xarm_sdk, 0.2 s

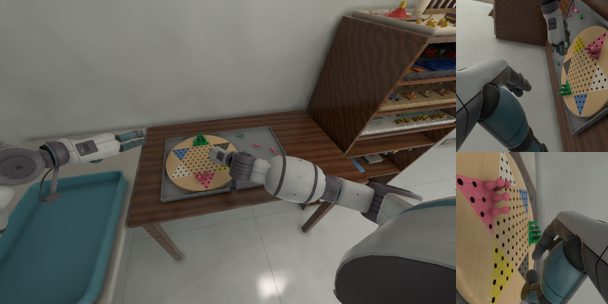R 683 -262 81, 51 -49 -70, 77 62 13, 9, tips 25 37 134, 26 79 135, 9 54 92. L 730 112 267, 72 -24 -66, 12 97 -22, 119, tips 21 14 152, 30 -130 154, 6 -130 154. Base. Camera 187 -36 684, 62 -30 -72, -44 -90 0
right.set_servo_cartesian([682.7, -262.3, 81.0, 169.8, 44.5, 121.8])
right.set_gripper_position(64)
right.move_thumb(24.5, 37.1, 133.5)
right.move_index(26.0, 79.2, 135.3)
right.move_middle(8.8, 53.9, 92.3)
left.set_servo_cartesian([730.5, 112.3, 266.8, -161.7, 46.3, -173.7])
left.set_gripper_position(850)
left.move_thumb(21.4, 13.6, 151.9)
left.move_index(29.9, -129.7, 153.6)
left.move_middle(5.8, -130.2, 154.5)
base.move(0.0, 0.0, 0.0)

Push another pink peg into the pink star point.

right.set_servo_cartesian([696.2, -320.8, 79.0, 172.2, 40.2, 103.9])
right.move_thumb(24.4, 37.1, 133.5)
right.move_index(26.0, 79.1, 135.2)
right.move_middle(8.8, 54.6, 91.7)
left.set_servo_cartesian([730.3, 112.5, 266.1, -161.8, 46.3, -173.7])
left.move_thumb(21.4, 13.5, 151.9)
left.move_index(29.9, -129.6, 153.6)
left.move_middle(5.8, -130.1, 154.5)
base.move(-0.1, -0.1, 0.0)
